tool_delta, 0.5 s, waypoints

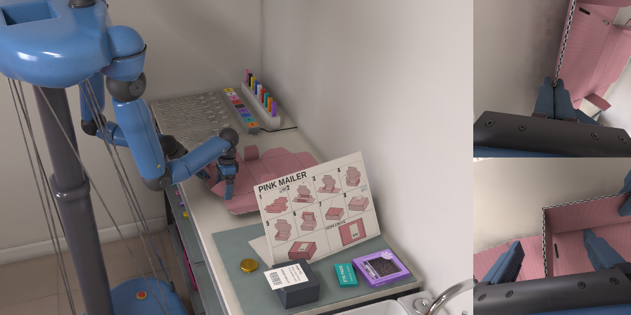R -74 1190 1630, -11 99 -3, -31 0 95, 94. L -149 1192 1720, 59 79 19, 75 -62 24, 6. Base. Camera 1238, -1 54 84, 100 2 0

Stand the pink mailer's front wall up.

R451500433501481478500 L500510502521499500494 B500500500
